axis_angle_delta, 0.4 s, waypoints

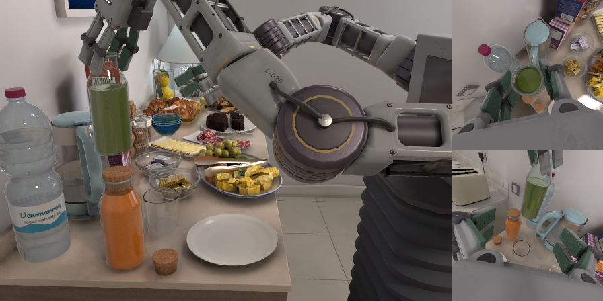R 602 -98 324, 75 51 -41, 53 -84 -7, 112. L 747 -11 404, 49 -26 -83, -49 -87 -1, 53. Camera 494 700 489, 4 -94 -35, -100 -4 0

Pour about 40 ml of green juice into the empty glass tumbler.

right position: 2.2 2.0 -0.3; rotation: 0.29 -0.89 0.36 12.5
left position: -6.1 -1.3 -0.2; rotation: 0.00 -0.03 1.00 9.1; gripper: 4.3
